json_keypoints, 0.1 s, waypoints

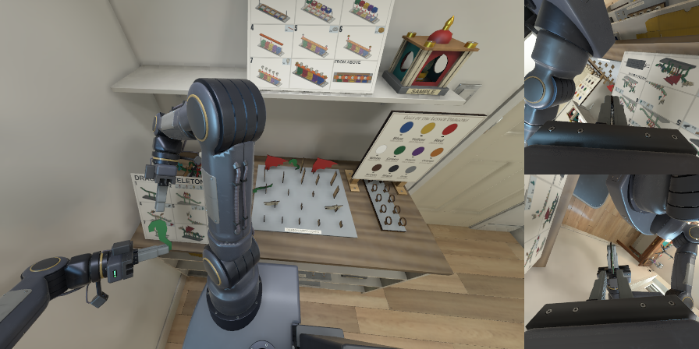R 285 -312 325, 10 73 -67, -62 58 54, 18. L 278 -224 226, -78 -47 -41, 62 -57 -54, 3. Base. Head -86 49. Camera -22 -79 761, 5 -65 -76, -100 -7 0
{"right": {"points": [273.5, -399.6, 405.9, 297.1, -322.9, 314.7, 273.6, -300.8, 335.3]}, "left": {"points": [372.0, -168.3, 275.0, 285.1, -230.9, 219.5, 270.8, -217.7, 232.0]}, "base": [0.0, 0.0, 0.000], "head": [-1.499, 0.864]}

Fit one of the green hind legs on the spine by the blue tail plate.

{"right": {"points": [285.7, -391.6, 408.7, 296.6, -320.3, 311.0, 272.7, -298.6, 331.6]}, "left": {"points": [371.7, -167.2, 273.6, 283.9, -228.9, 218.8, 271.3, -217.4, 229.8]}, "base": [0.8, -0.1, 0.000], "head": [-1.482, 0.860]}
